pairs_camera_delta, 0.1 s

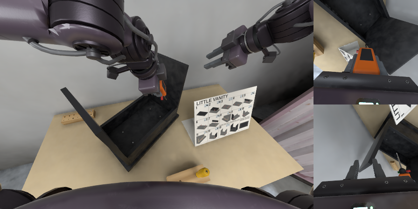R 207 -171 412, -42 4 91, -29 94 -17, 36. L 7 -62 384, 28 25 93, -2 -96 27, 42. Base. Head 0 50. Camera 1432, 0 -64 -77

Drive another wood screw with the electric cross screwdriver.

R: position x=+1 y=+0 z=-1 rotation rx=+0.1 ry=+0.0 rz=+0.0 | L: position x=+0 y=+0 z=-2 rotation rx=+0.2 ry=+0.0 rz=+0.0 grip=-10
